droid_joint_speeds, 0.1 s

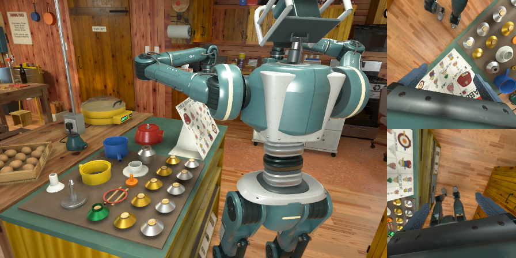R joints 119 37 -93 106 -63 98 -110, 395 -131 376, 0 0 -100, 0 -100 0, 110. L joints 106 53 -86 120 -72 100 -102, 363 198 311, -3 0 -100, -15 99 0, 110. Torso joints 483. Base. Camera -680 419 566, 92 -14 -36, -14 -99 3

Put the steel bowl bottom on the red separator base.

[0.00, 0.01, 0.00, 0.00, 0.00, 0.00, -0.01, 0.00, -0.06, 0.60, -0.01, 0.28, 0.05, 0.02, 0.37, 0.36, 0.000, 0.000, 0.000, 0.00]
